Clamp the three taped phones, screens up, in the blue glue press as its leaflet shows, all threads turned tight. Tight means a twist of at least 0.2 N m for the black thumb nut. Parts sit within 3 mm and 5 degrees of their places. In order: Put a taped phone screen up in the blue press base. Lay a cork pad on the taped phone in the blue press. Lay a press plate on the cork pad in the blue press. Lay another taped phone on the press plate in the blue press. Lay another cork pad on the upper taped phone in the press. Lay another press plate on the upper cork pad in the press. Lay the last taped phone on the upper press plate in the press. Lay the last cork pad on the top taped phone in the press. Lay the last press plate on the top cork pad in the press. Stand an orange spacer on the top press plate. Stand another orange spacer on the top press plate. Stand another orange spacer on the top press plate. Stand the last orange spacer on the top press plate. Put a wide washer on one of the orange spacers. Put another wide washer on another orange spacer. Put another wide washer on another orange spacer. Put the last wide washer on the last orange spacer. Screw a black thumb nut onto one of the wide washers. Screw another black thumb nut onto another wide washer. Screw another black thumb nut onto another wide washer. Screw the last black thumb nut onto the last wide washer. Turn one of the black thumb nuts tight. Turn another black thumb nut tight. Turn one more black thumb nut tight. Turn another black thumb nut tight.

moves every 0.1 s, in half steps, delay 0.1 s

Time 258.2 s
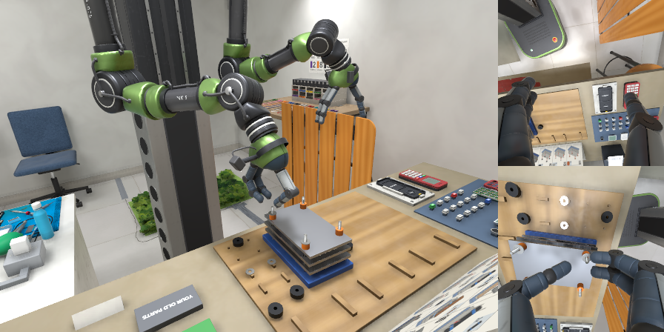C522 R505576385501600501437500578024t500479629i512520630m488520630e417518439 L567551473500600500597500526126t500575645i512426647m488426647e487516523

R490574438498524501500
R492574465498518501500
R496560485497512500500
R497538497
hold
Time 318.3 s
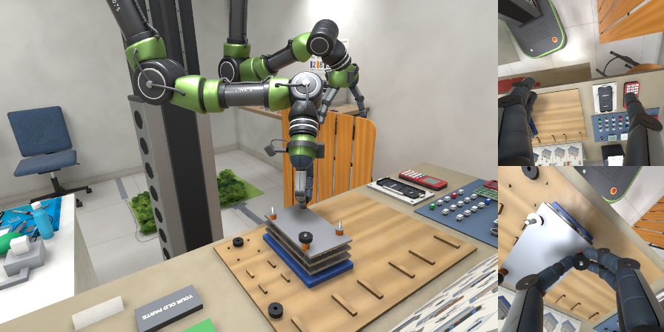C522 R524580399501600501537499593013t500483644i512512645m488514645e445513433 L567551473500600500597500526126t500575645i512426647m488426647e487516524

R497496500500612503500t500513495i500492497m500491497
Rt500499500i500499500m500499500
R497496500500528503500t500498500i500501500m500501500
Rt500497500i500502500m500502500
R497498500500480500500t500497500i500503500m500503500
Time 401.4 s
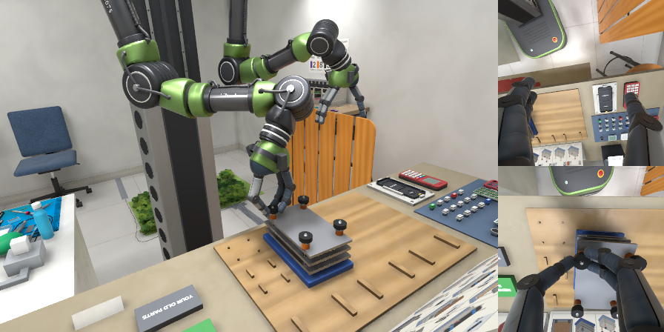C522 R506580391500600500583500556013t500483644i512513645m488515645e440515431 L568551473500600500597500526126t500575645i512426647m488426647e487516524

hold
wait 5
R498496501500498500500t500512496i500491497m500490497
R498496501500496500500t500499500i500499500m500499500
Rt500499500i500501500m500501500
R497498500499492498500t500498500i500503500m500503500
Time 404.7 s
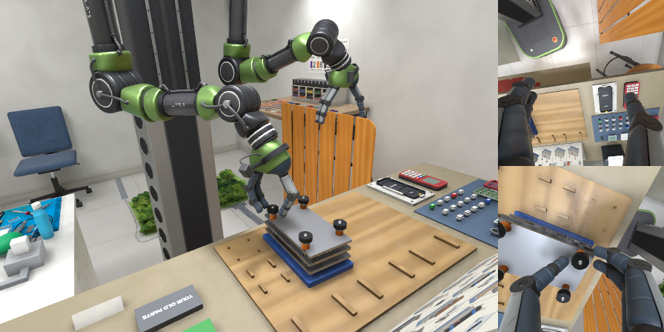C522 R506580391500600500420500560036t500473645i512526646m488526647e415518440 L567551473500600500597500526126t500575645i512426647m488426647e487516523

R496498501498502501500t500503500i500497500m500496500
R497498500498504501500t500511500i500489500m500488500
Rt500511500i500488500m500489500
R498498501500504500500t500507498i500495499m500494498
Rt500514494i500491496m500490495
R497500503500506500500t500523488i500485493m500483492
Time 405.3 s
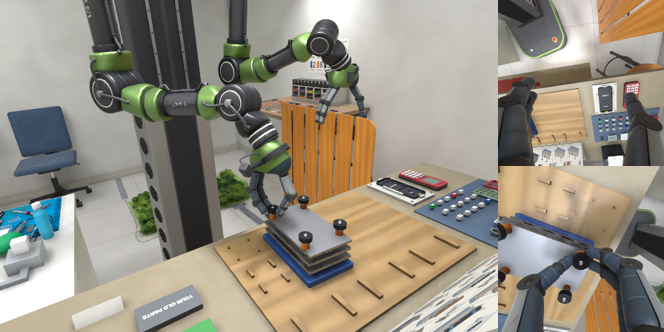C522 R506580390500600500421500562019t500480645i512516646m488517647e415518440 L568551473500600500597500526126t500575645i512426647m488426647e487516523

R497498503500524500500t500525487i500484493m500482492
R495498504500546500500t500526487i500485494m500480492
R495496504500564500500t500525488
R495496504499572498500
R495496504499574498500
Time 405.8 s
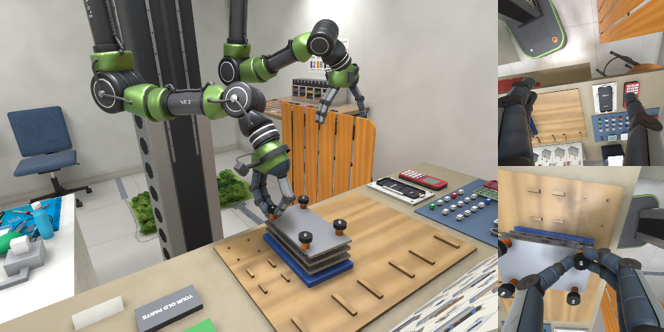C522 R506580390500600500439500579013t500483644i512512644m488515645e416518439 L568551473500600500597500526126t500575645i512426647m488426647e487516524

R497498503500576500500
R497498503500576500500
R497498503498574501500
R497496503498560501500
R497496503498546501500
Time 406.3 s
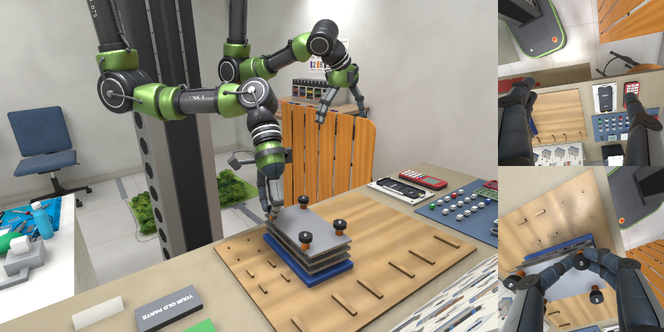C522 R506580390500600500485500599013t500483644i512512644m488515646e421518437 L567551473500600500597500526126t500575645i512426647m488426647e487516524

R497496503500534500500
R497498503500530500500
R497498503500526500500
R497498503500526500500
R498496501500526500500
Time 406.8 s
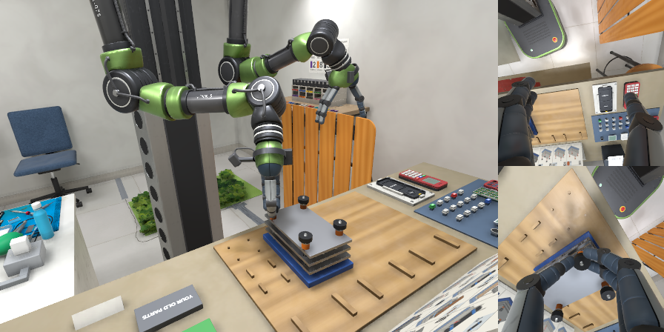C522 R506580390500600500508500600013t500483644i512512644m488515646e425517436 L567551473500600500597500526126t500575645i512426647m488426647e487516524

R498496501500526500500
R498498501498526501500
R498498501498526501500
R498498501500526500500t500523489m500479491
R498496501500526500500
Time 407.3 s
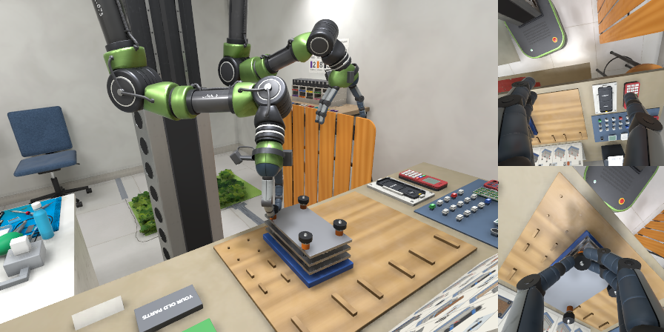C522 R506580391500600500526500597013t500484644i512512644m488516646e428517435 L567551473500600500597500526126t500575645i512426647m488426647e487516524

R498496501500526500500
R498498501500526500500
R498498501500526500500
R498498501500526500500
R498498501500526500500
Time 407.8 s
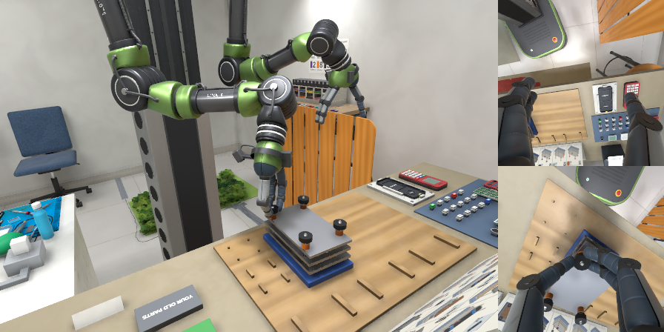C522 R506580391500600500542500591013t500483644i512512644m488516646e431517434 L567551473500600500597500526126t500575645i512426647m488426647e487516523

R498498501500528500500
R498498501500542500500
R498498501500556500500
R498498501500568500500i500485493
R498496501498570501500
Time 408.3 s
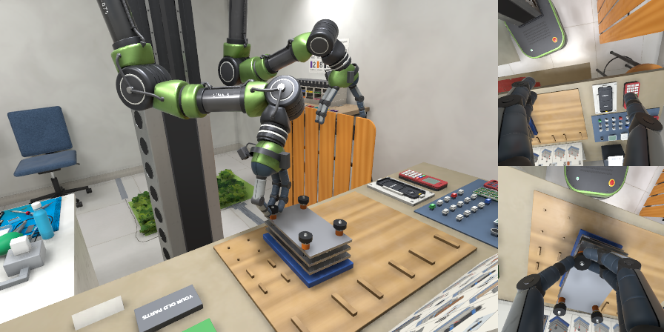C522 R506580391501600500565499576013t500484644i512512644m488516646e435516433 L567551473500600500597500526126t500575645i512426647m488426647e487516523

R500496500500552503500
hold
hold
R497498500500504500500
hold
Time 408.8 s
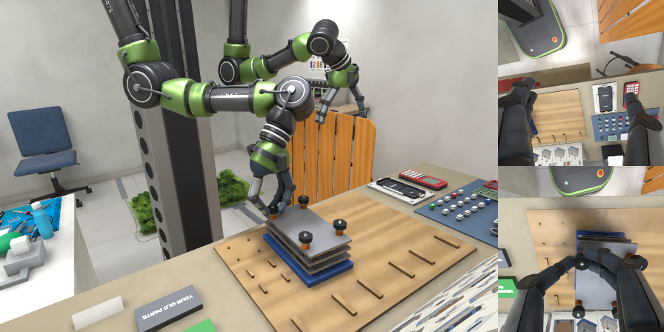C522 R506580391500600500583500556013t500483644i512512644m488516646e440515431 L568551473500600500597500526126t500575645i512426647m488426647e487516523

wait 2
R499496498500498500500t500512496i500492497m500489496
R499496498500496500500t500501500i500499500m500499500
Rt500499500i500501500m500501500
R499498498500490500500t500498500i500502500m500502500
R499498498499458498500t500497500i500503500m500503500
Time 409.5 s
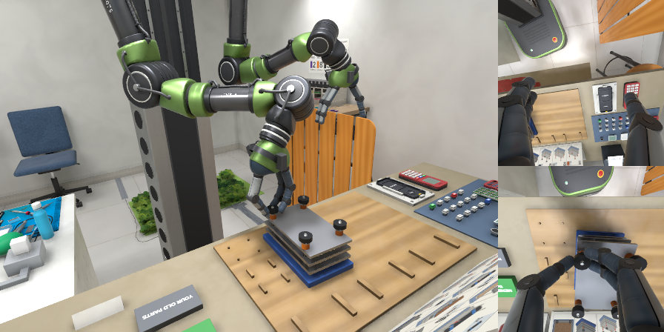C522 R506580391500600500582500557016t500482644i512513645m488518647e440515431 L567551473500600500597500526126t500575645i512426647m488426647e487516524

R500500500499416498500t500493500i500509500m500507499
R498500501499384498500t500492501i500511501m500508500
R496500501500370500500t500495501i500511501m500506500
R496498501500366500500i500505501
R496498501499366498500t500499500
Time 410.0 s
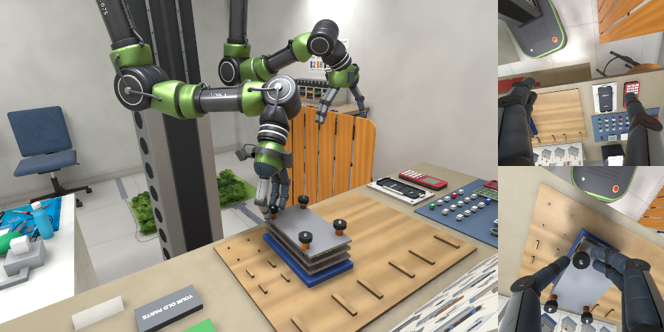C522 R506580391500600501541499591033t500474645i512524646m488525646e432516434 L568551473500600500597500526126t500575645i512426647m488426647e487516523

R496498501499366498500
R496498501499366498500t500499500
R497498500499370498500
R500498500499376496500
R500498500498408494500
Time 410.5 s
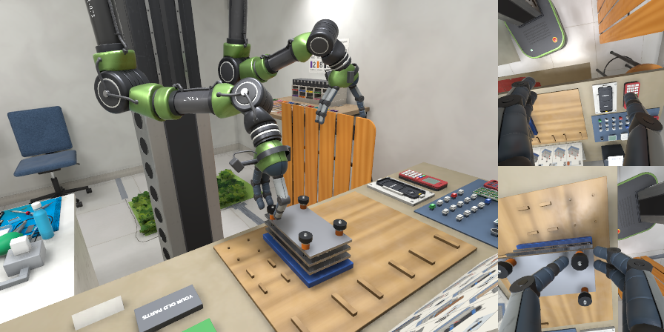C522 R506580391498600501450498587036t500473645i512526646m488526646e418518439 L567551473500600500597500526126t500575645i512426647m488426647e487516523

hold
R499498498497478497500
hold
R498498501500498500500
R498500501
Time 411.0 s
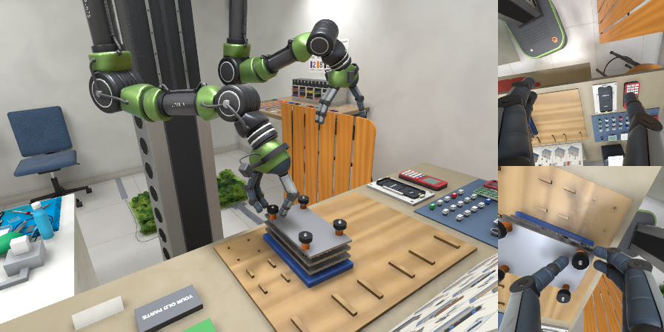C522 R506580390500600499420501560036t500473645i512526646m488526646e415518440 L567551473500600500597500526126t500575645i512426647m488426647e487516523

R498500501500502500500t500506500i500494500m500494500
R498500501500504500500t500511500i500489500m500489500
R500500503500506500500t500511500i500489500m500489500
Rt500505498i500496499m500496499
Rt500513495i500492497m500492497
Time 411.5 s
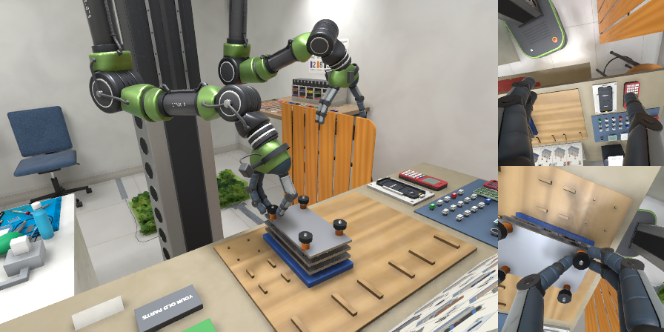C522 R506580390500600500421500561019t500481646i512517646m488517647e415518440 L567551473500600500597500526126t500575645i512426647m488426647e487516523

R497498503t500522489i500486494m500484493
R497498503500510500500t500525487i500484493m500482492
R497498503500530500500t500526487i500483493m500480492
R497498503500552500500t500525488
R497496503500566500500
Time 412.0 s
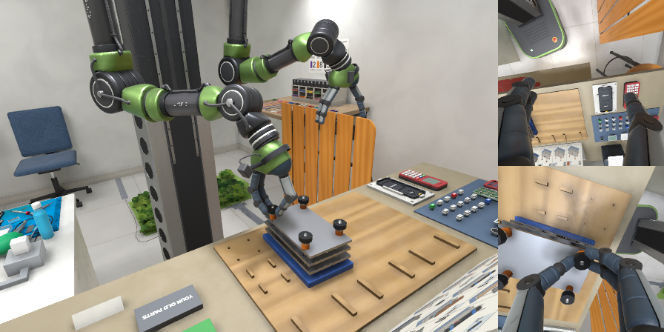C522 R506580390500600500427500568014t500483644i512513645m488516645e415518440 L568551473500600500597500526126t500575645i512426647m488426647e487516524

R497496503500574500500
R497496503500576500500
R498496504500576500500
R498496504500576500500
R500496503500572500500
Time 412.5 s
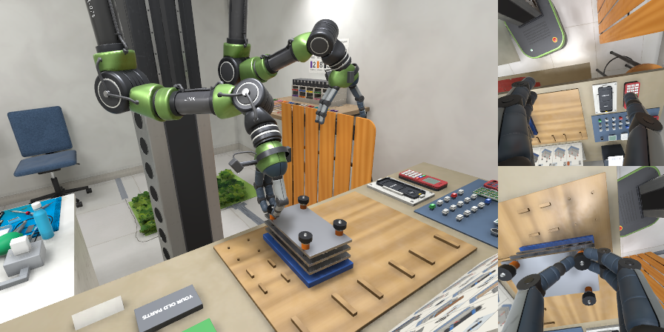C522 R506580390500600501468500595013t500484644i512512644m488516646e419518438 L567551473500600500597500526126t500575645i512426647m488426647e487516524

R500496503498558501500
R500496503498542501500
R500496503498532501500
R500496503500528500500
R500496503500526500500
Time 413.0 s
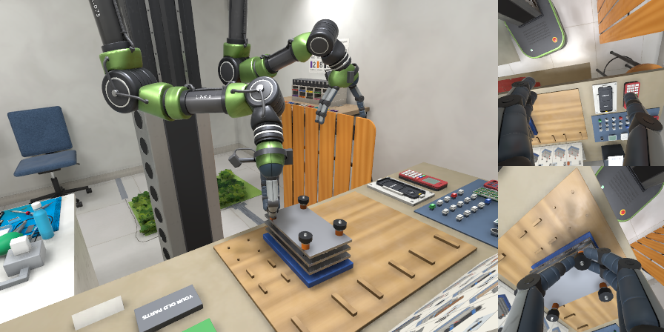C522 R506580390500600500502500600013t500484644i512512645m488516646e425517436 L567551473500600500597500526126t500575645i512426647m488426647e487516524

R500496503500526500500
R500496503500526500500
R500496503500526500500
R500496503500526500500
R500496503500526500500t500523489m500480491
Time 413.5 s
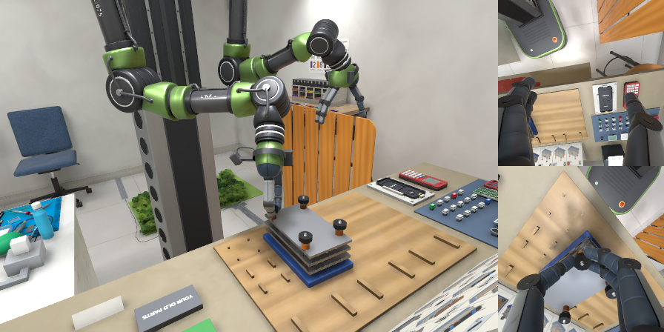C522 R506580390500600500520500598013t500484644i512512645m488516646e428517435 L567551473500600500597500526126t500575645i512426647m488426647e487516524

R500496503500526500500
R501496502500532500500
R501496502500548500500
R501496502500562500500
R501496502500572500500
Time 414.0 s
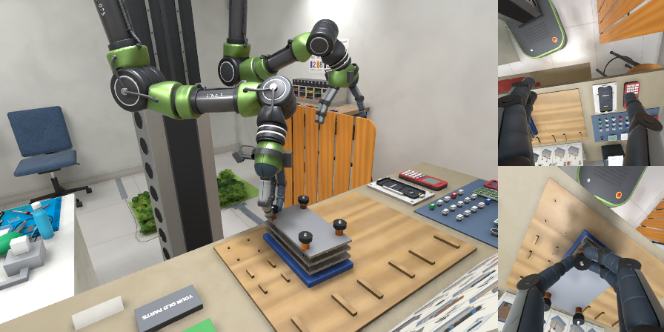C522 R506580391500600501542499591013t500484644i512512645m488516646e431517434 L567551473500600500597500526126t500575645i512426647m488426647e487516524

R501496502498574501500
R501496502498576501500
R500496500498568501500
R500496500500548500500
hold
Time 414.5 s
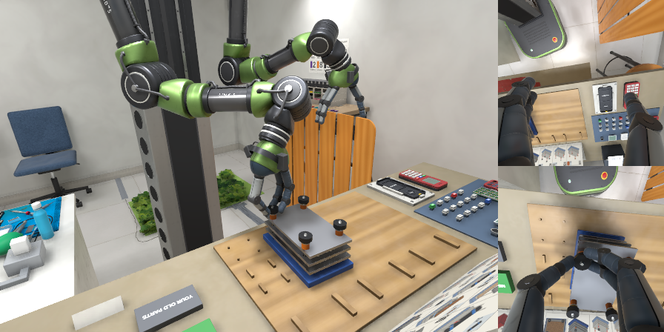C522 R506580391500600500580500560013t500484644i512512645m488516646e439515431 L567551473500600500597500526126t500575645i512426647m488426647e487516523

hold
hold
hold
R502496499500498500500t500514494i500491496m500487495
R502496499500496500500t500502499i500498499m500498499
Rt500499500i500501500m500501500
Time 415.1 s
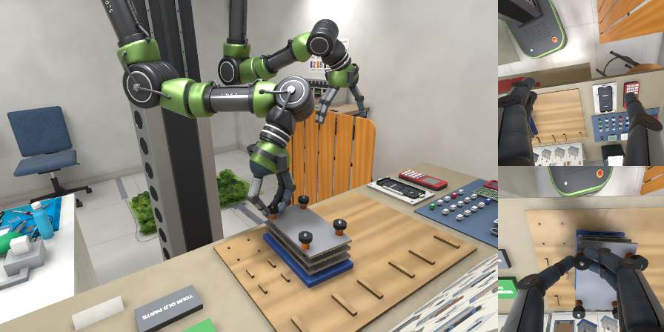C522 R506580391500600500583500556014t500484644i512513645m488516646e440514430 L567551473500600500597500526126t500575645i512426647m488426647e487516524

R502496499499490498500t500498500i500502500m500502500
R502498499499458498500t500497500i500503500m500503500
R500498500499418498500t500494500i500508500m500507500
R498498501500386500500t500492501i500510501
R496498501500370500500t500493501i500510501m500506500
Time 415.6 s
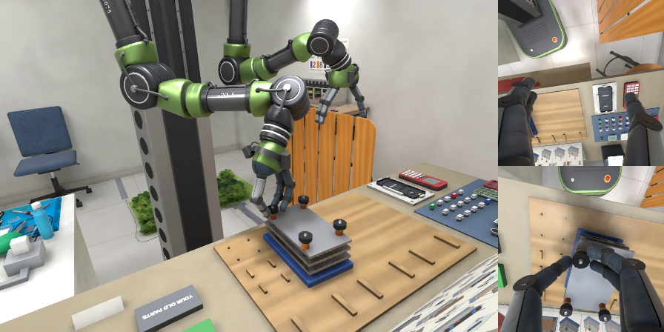C522 R507580391500600500565500576025t500478644i512519645m488521646e438515432 L568551473500600500597500526126t500575645i512426647m488426647e487516523

R496498501499366498500t500497501i500505501
R496498501499366498500
R497498500499366498500m500501501
R497498500499366498500
R497500500499368496500
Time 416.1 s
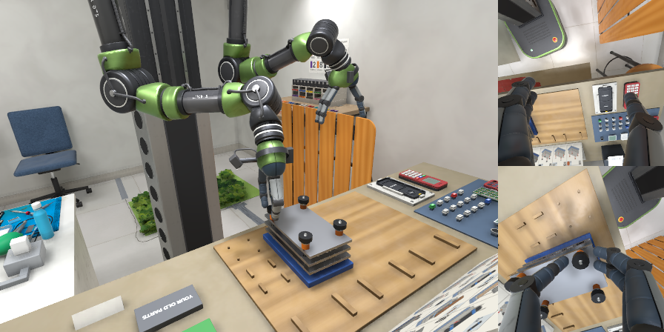C522 R506580391499600501477499597036t500473645i512526646m488526646e423517437 L567551473500600500597500526126t500575645i512426647m488426647e487516523

R500498500499374496500
R500498500499408496500
R502496499497448497500
hold
hold
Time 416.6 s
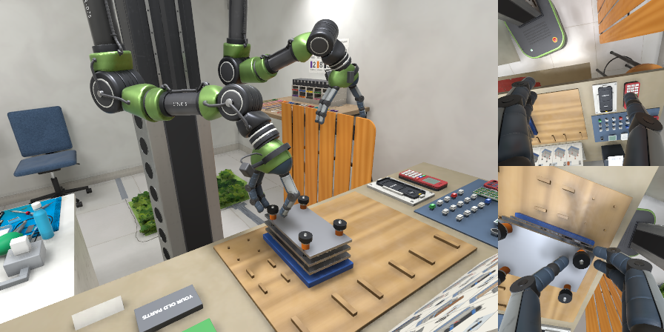C522 R507580390500600500421500561036t500473645i512526646m488526647e416518440 L567551473500600500597500526126t500575645i512426647m488426647e487516523

hold
hold
R497500503502502499500t500507500i500493500m500492499
R495500504502504499500t500512500i500489500m500488499
Rt500508500i500492500m500492499
R497500503500504500500t500507498i500495499m500494499
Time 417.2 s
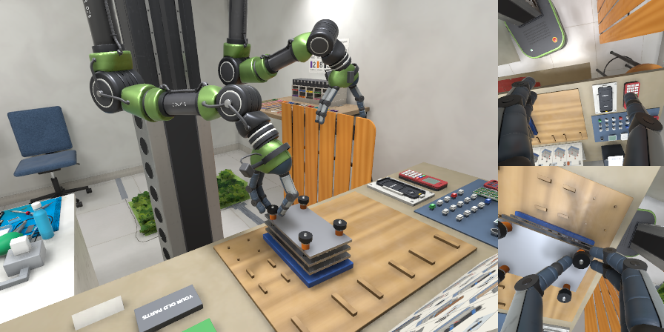C522 R506580391500600500421500561022t500480646i512519646m488519646e415518440 L567551473500600500597500526126t500575645i512426647m488426647e487516523

Rt500515493i500491496m500490496
R497500503500506500500t500524488i500484493m500482493
R497500503500524500500t500525487i500484493m500482492
R495498504500546500500t500525487i500483493m500480492
R495498504500564500500
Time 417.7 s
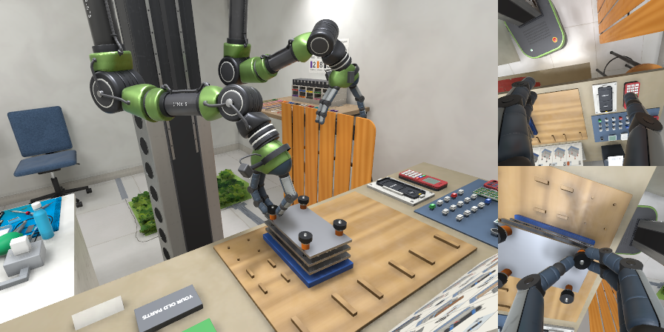C522 R507580390500600500426500567014t500483644i512514645m488515645e415518440 L568551473500600500597500526126t500575645i512426647m488426647e487516524

R495498504500572500500t500524488
R497498503500574500500i500485494
R497498503498574501500
R498496504498562501500
R498498504498546501500
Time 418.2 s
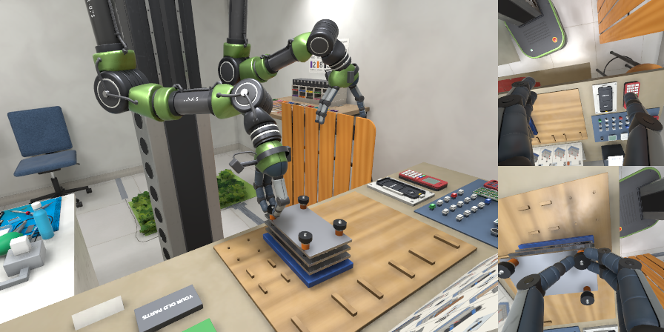C522 R506580390500600500465500594013t500483644i512513644m488515645e419518438 L567551473500600500597500526126t500575645i512426647m488426647e487516524

R498498504500534500500
R498498501500500500500
R498498501500490500500
hold
Ri500487494m500479490
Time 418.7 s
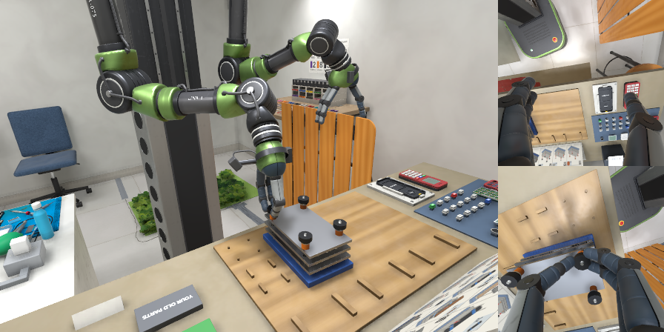C522 R506580390500600500474500597013t500483644i512512644m488515646e421518438 L567551473500600500597500526126t500575645i512426647m488426647e487516524

hold
hold
R498498504500516500500
R499498506500536500500
R499498506500554500500
R499498506500562500500
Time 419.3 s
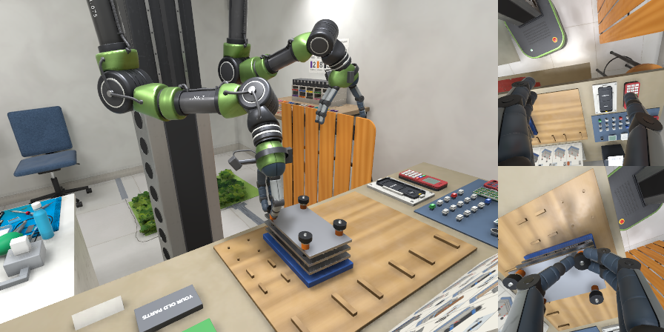C522 R506580390500600500483500599013t500483644i512512644m488515646e422518437 L567551473500600500597500526126t500575645i512426647m488426647e487516524

R502498506499566498500
R504496505499566498500t500524489i500491496m500477490
R505496503498552501500
Rt500523489i500495498m500476489
hold
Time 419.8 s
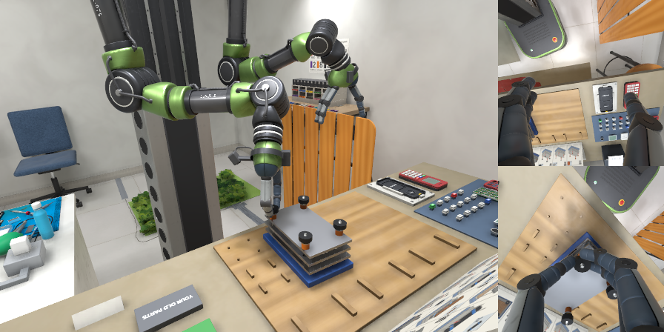C522 R505580391500600500524500597010t500484643i512506643m488518646e428517435 L567551473500600500597500526126t500575645i512426647m488426647e487516523

hold
Ri500497498m500474488
R507496502499502498500
hold
R500498503500500500500
hold
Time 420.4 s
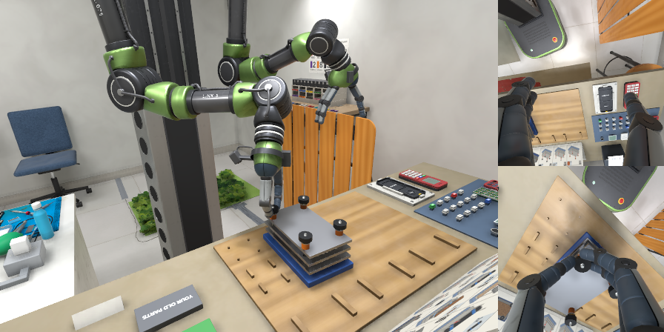C522 R505580391499600500527500596011t500484643i512506643m488518646e429517435 L567551473500600500597500526126t500575645i512426647m488426647e487516523

hold
hold
R498498501500500500500
hold
Rt500522490i500498499m500473487
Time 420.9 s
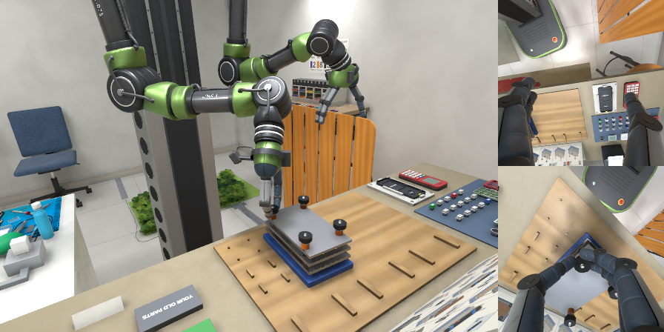C522 R505580391499600500525500597010t500485643i512506643m488518646e428517435 L567551473500600500597500526126t500575645i512426647m488426647e487516523

hold
R498498501500500500500
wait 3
Rt500520491i500498499m500474488
R504498502499502498500t500510496i500499500m500486495
R508498504t500499500i500501500m500500501
Rt500498500i500502500m500501500
R508494504t500500499i500501500
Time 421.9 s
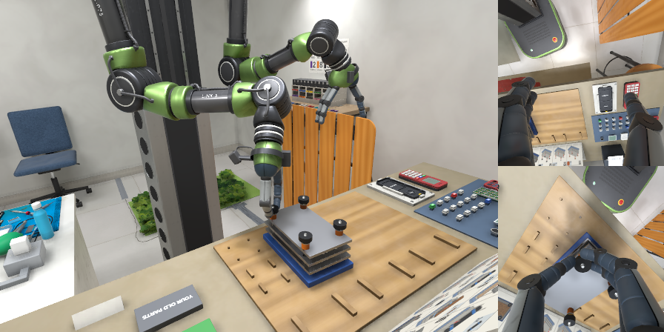C522 R505580391499600500525500597012t500484644i512507643m488519646e428517435 L567551473500600500597500526126t500575645i512426647m488426647e487516523

R507480502499504498500t500500499i500502500m500501499
R507466499t500498500i500505501m500503500
R513460487499492498500t500487501i500522502m500512500
R518464472499476498500t500484501i500526502m500511500
R524474447500450500500t500489501m500508500
